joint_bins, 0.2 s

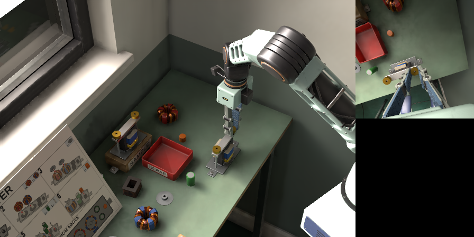R joints -47 41 -50 112 43 47 136, 477 59 863, 0 0 -100, 27 -96 0, 22. Torso joints 329. Camera -369 867 2120, 56 -40 -72, -61 -80 -3

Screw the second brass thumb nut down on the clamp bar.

124 131 122 128 134 131 152 23 128
